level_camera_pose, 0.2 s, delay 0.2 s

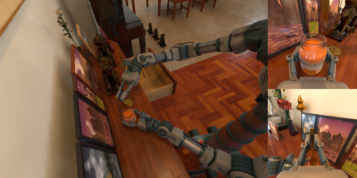R -117 442 310, -41 8 -91, -91 0 41, 10. L -122 648 316, -89 14 43, 43 -1 90, 69. Base. Camera 897, -10 78 62, 99 13 0
R471610328459508409409500541010 L469662329411514543543499590069 B500500500

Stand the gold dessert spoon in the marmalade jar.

R470615324459503409409500541000 L470662329411514543543499590060
